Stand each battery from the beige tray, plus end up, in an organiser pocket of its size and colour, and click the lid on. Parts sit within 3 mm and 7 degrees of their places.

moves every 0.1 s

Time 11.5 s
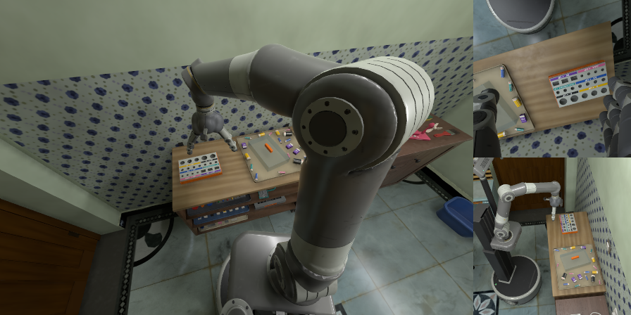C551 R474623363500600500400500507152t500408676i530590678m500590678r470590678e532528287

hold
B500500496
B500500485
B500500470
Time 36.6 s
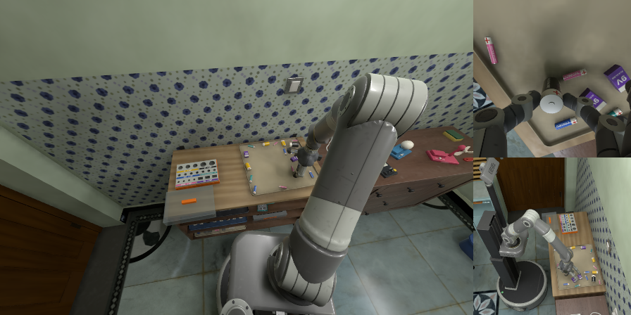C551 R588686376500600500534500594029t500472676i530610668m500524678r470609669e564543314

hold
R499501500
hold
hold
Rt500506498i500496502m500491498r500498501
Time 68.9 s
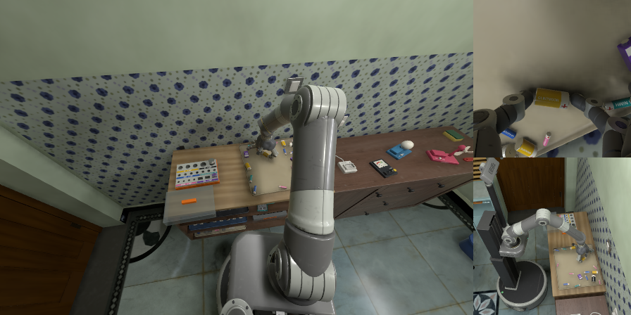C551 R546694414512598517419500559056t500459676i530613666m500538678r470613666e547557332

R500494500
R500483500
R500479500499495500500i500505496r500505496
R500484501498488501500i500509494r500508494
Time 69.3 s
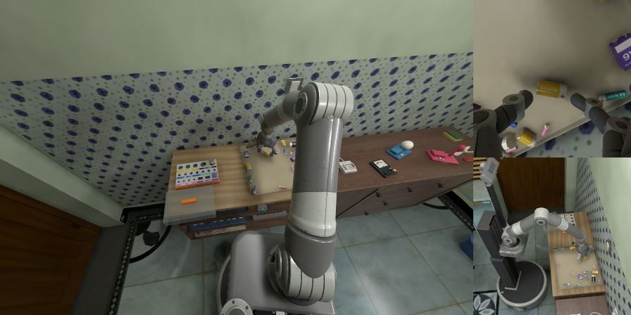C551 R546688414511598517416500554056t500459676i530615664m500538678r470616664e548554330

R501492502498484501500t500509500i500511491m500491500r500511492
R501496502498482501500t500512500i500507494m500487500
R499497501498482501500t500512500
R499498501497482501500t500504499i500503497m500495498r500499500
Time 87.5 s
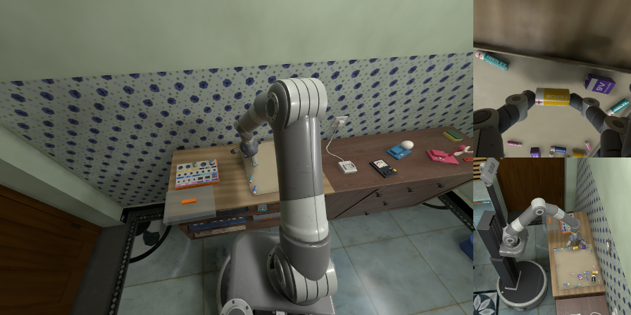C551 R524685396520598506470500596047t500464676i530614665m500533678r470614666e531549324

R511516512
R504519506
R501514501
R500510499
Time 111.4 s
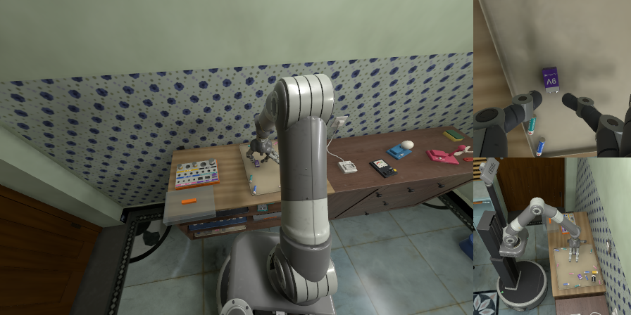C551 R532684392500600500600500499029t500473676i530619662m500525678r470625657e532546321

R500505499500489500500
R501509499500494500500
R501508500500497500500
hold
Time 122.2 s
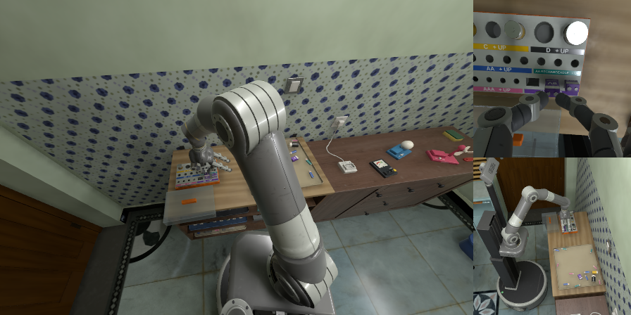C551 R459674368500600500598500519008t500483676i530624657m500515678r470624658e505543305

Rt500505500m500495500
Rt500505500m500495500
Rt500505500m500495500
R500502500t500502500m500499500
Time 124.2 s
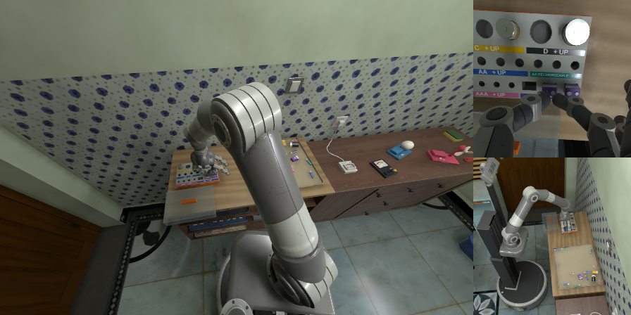C551 R460678368500600500598500518001t500486675i530609669m500510676r470609669e504544306

R533473509500509500500i500515489m500515502r500515489
R543486513500511500500i500510492r500510492
R547496514500513500500
R549499514500513500500i500502498
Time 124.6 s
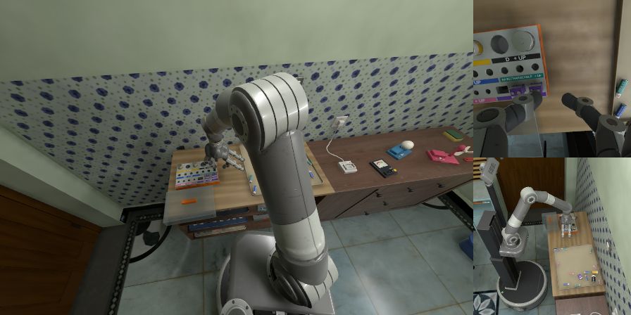C551 R480671374500600500600500499029t500473676i530624658m500525678r470622660e512539304

R550500514500513500500r500503497e519497506
R549501514499514500500r500504496
R549502514499514500500i500502498
R549502514500513499500i500503497
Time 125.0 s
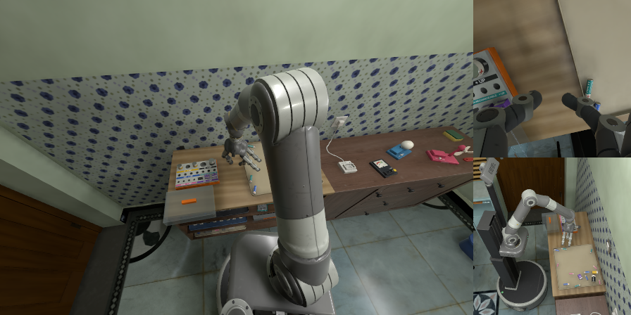C551 R499671379499600499598501481029t500473676i530622659m500525678r470622660e520538307

R549502514501513499500r500503497
R548502514500513500500
R549503514500513500500
R550504515500514499500
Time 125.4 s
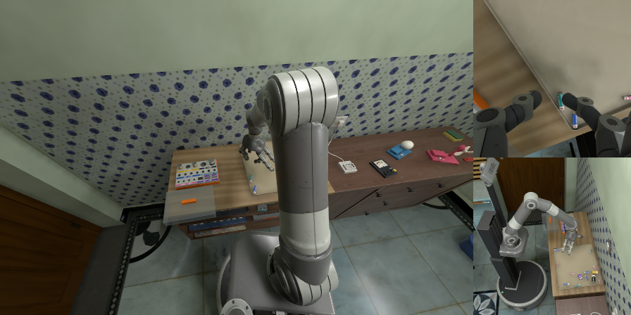C551 R524673386500600500591500459029t500473676i530622659m500525678r470621661e526539310

R549505514500514499500r500503497
R548506513500513500500
R548506514500513500500
R549506514500513500500r500503497
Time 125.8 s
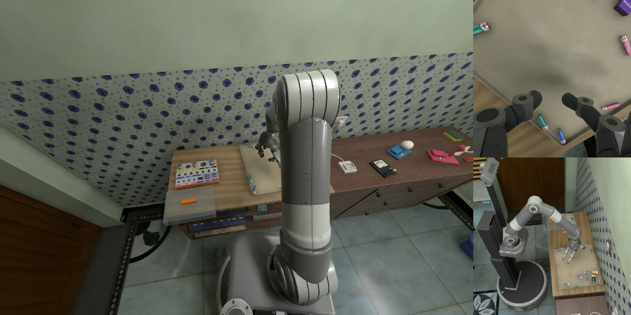C551 R545675392499600499581500441029t500473676i530622659m500525678r470619662e531543317

R548507514501513499500
R549508514501513499500r500503497
R548508514500513500500r500503497
R548508514500513500500r500503497
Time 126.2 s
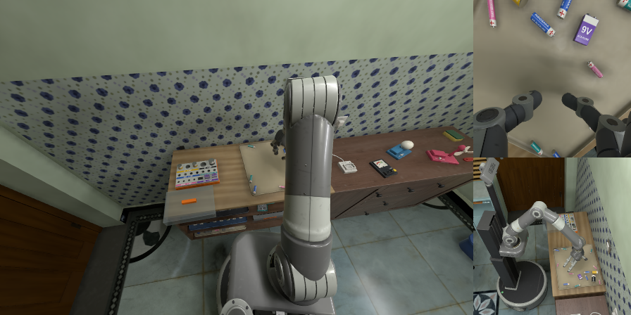C551 R566679399500600499567500426029t500473676i530622659m500525678r470617663e538549324

R549509514501514500500r500503497e522516516
R548509513501514500500e523517516
R548508513500513499500r500505496e521519516
R545508513500512499500r500506495
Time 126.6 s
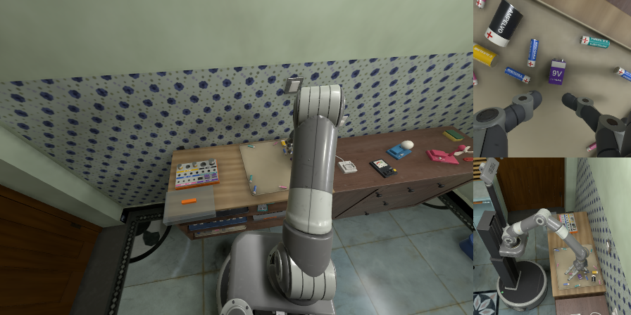C551 R588682405500600499550499414029t500473676i530622659m500525678r470617664e548557332

R536510510501510500500
R522512506501506500500r500505496
R510510503r500505496
Rr500505496
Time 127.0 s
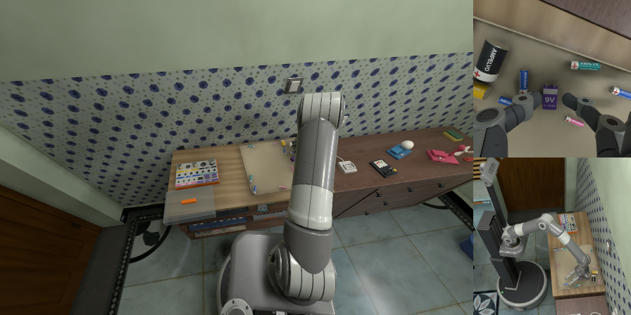C551 R596687407499600500544500410029t500473676i530622659m500525678r470622660e554563337

Rr500503497
hold
R500500500
R500505500
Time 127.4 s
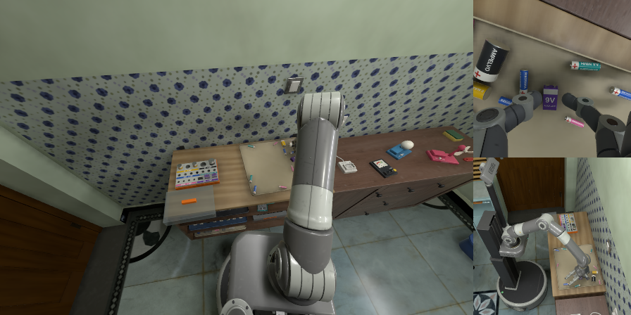C551 R596687407500600500544500410029t500473676i530622659m500525678r470624657e554563337

R500512500500501500500
R500515501
R499513501
R499510500
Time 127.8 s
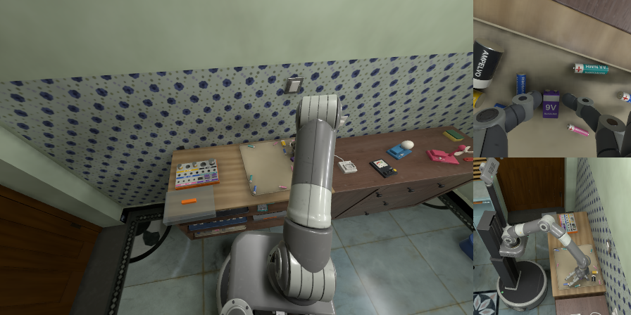C551 R596693407500600500543500410029t500473676i530622659m500525678r470624657e554566339

R500508499
R501506500
hold
Rt500499500
Rt500505500i500503497m500495500
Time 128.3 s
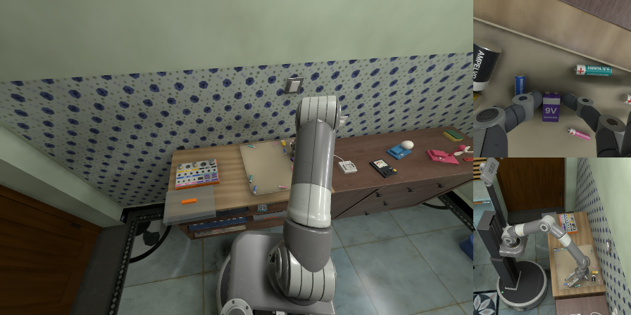C551 R596694408500600500543500410029t500473676i530622659m500525678r470624657e554567339

hold
Rt500506500m500494500
Rt500502499i500503497m500498499
R500501499i500502498r500498502
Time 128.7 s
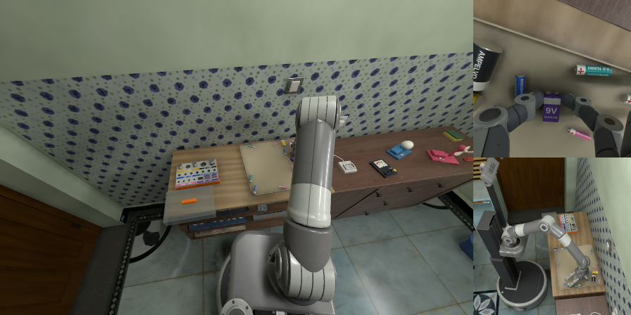C551 R596694408500600500543500410024t500475676i530621660m500523679r470624657e554567339

R500498499i500501499m500498499r500497503
R499494499r500497503
R499490499
R499489499i500502498r500499500
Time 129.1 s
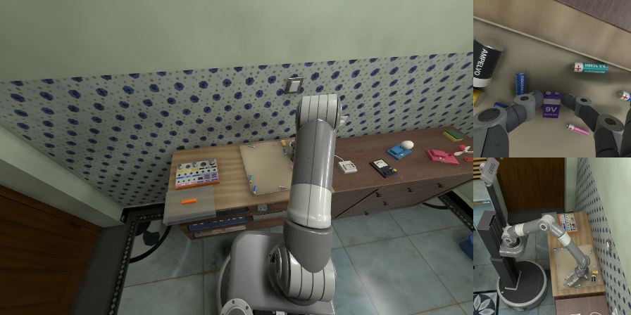C551 R596692407500600500543500410024t500475676i530620661m500523678r470621660e554566338

R498489500501500499500
R496491499501500497500
R494494497503500491500
R491497496506500486500
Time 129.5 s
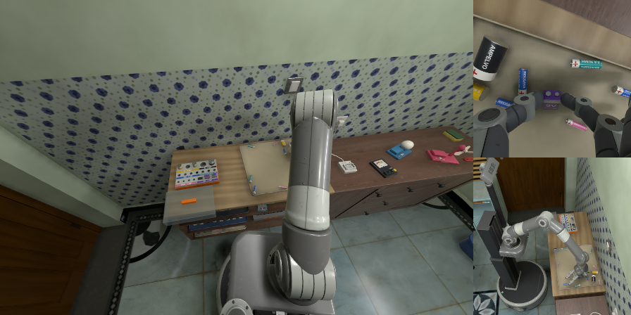C551 R594688406509600504543500410024t500475676i530618663m500523678r470616664e548562336

R490497496508500484500
R491498496508500484500
R492500496507500484500
R491500496506500486500
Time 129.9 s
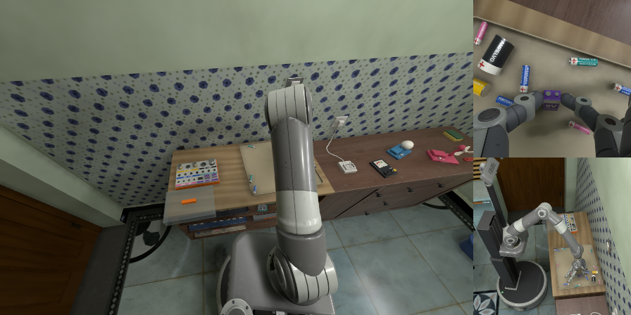C551 R591688405531594515543500410024t500475676i530618663m500523678r470616664e531557332

R492500496501500497500
R494500496495500508500
R498501497492501515500
R496501499492500517500
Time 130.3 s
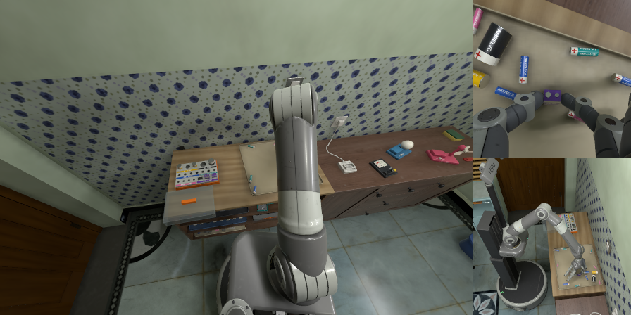C551 R588688403523597510543499410024t500475676i530618663m500523678r470616664e533557332

R495500499492500518500
R498500499492500518500
R501500500495500512500
hold
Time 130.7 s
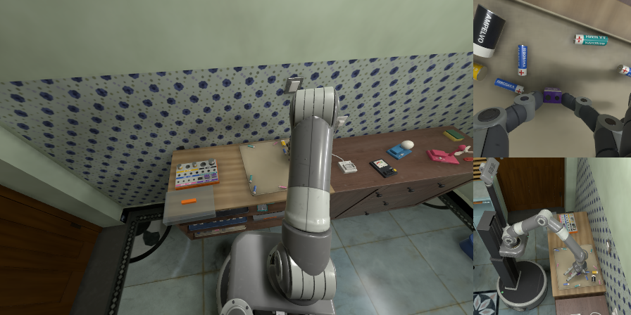C551 R586688403500600500543500410024t500475676i530618663m500523678r470616664e547559334

hold
hold
hold
hold
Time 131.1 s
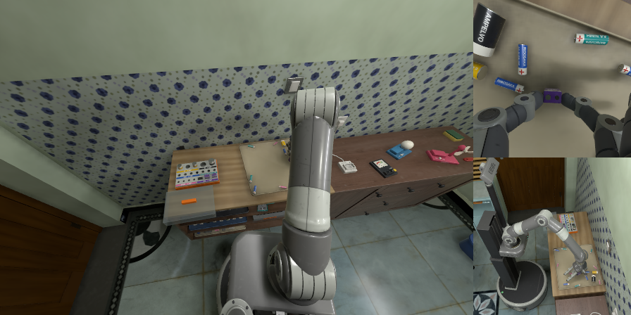C551 R586688403500600500543500410024t500475676i530618663m500523678r470616664e548559334

Rt500502499i500503498m500495498r500505496
R500498500t500503499i500501499r500503497
R496487499500499500500m500495498r500502498
R489476497501497500500i500498501m500495499r500500499
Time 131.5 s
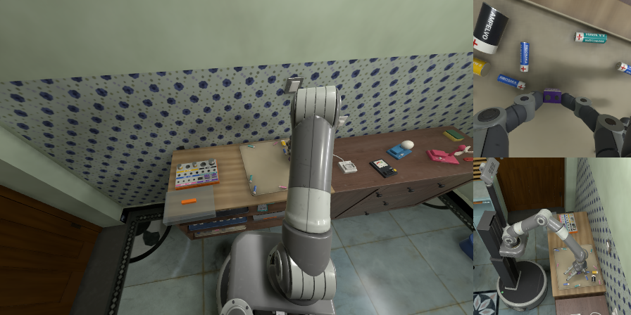C551 R585684402500600500544500410023t500476676i530619662m500522678r470615666e547558333

R473476492501492499500i500496503r500502499
R458483488501488499500i500495504e483477478
R449489487501486499500i500494504e482478478
R448490486501486500500
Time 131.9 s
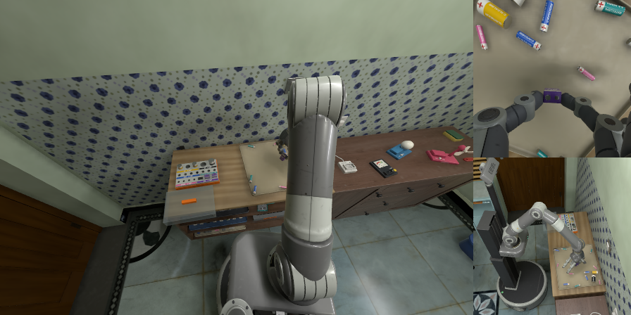C551 R567677398501600502560501420023t500476676i530612667m500522678r470617664e540548324

R449491486501486500500r500499500
R449492486501486500500
R448492486501486500500r500497502
R449492486501486500500r500495503
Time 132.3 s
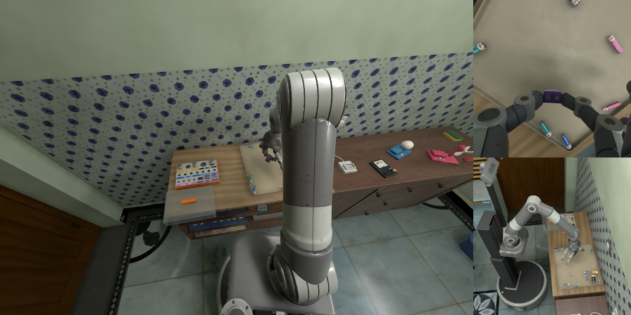C551 R544674391501600505575503434023t500476676i530611667m500522678r470614665e532541315

R449492486501486500500
R449493486501486500500
R450494486501486501500
R449494486501486501500
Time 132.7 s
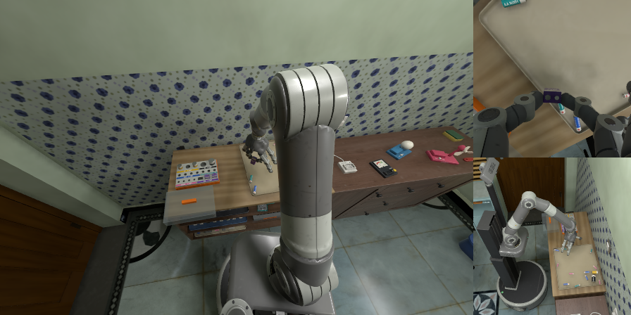C551 R522671385499600507588504452023t500476676i530611667m500522678r470610668e526537307

R449495486501486501500
R448496486502486501500
R449497485502486501500
R449497486501486501500
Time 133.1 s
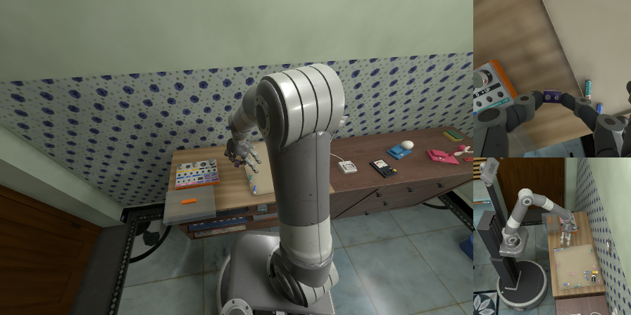C551 R499669379497600509596506473023t500476676i530611667m500522678r470610668e521535301

R449497487501486501500
R449498486501486501500
R449499486502486501500
R449499486502486502500
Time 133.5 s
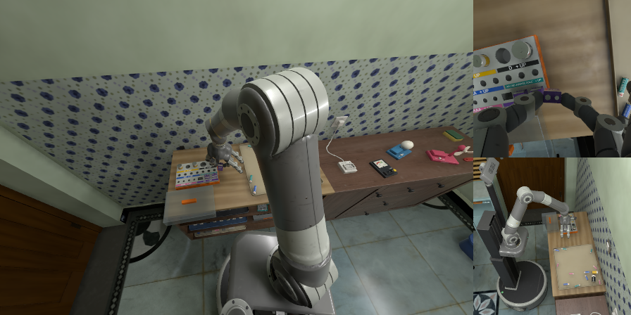C551 R476668373494599510600507494023t500476676i530611667m500522678r470610668e515535299

R449499486501486502500
R449500486501486501500
R452505487501487501500
R458510488501489502500e486510507
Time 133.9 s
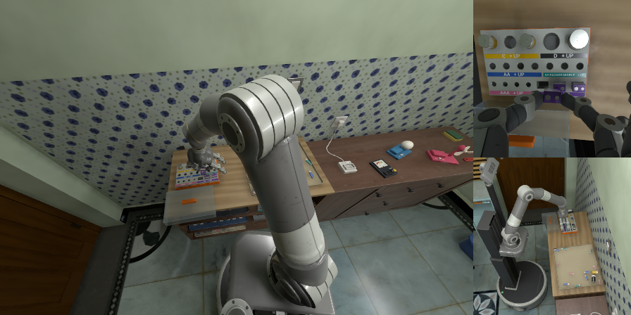C551 R454670367490599510599508515023t500476676i530611667m500522678r470610668e508538299

R475517494501493501500e490510510
R492519498
R500512500500500501500
hold
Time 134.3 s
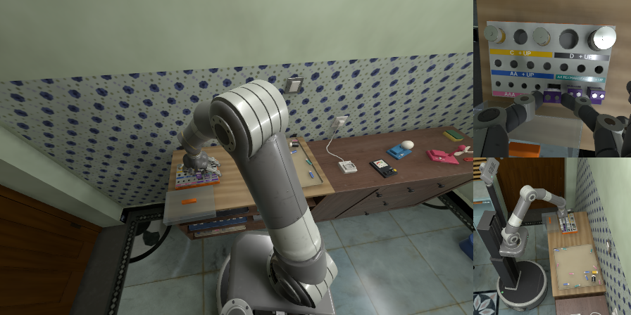C551 R450676366489599510598509519023t500476676i530611667m500522678r470610668e505541302

hold
hold
R500504500
R500508500500500499500
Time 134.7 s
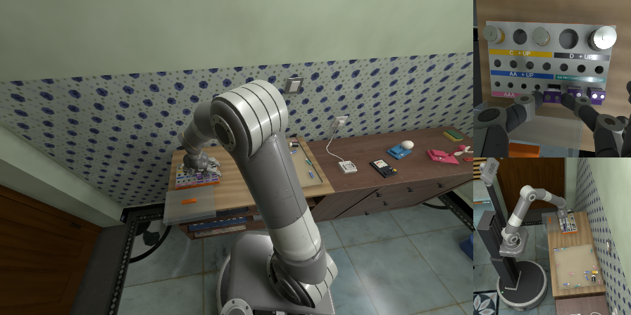C551 R450677366489599510598509519023t500476676i530611667m500522678r470610668e504542303

R501509500t500502500i500501500m500496499r500502499
R500507501501500499500i500502499
R501506500r500503499
R501504500i500501499r500502499
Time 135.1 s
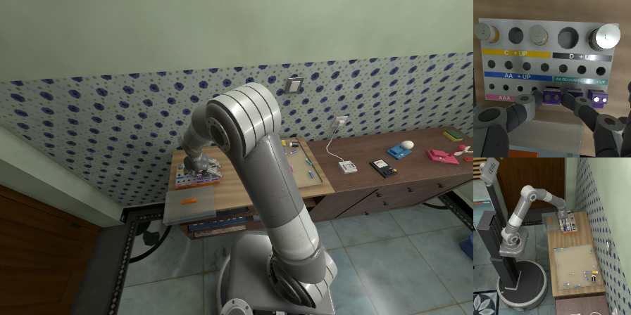C551 R450680366490599511598507519023t500475676i530613667m500522678r470614666e502543304

R502503502i500502499r500501499
Rr500503498
R500501499505500498500i500501499r500501499
R499502495511500496500i500504497m500497499
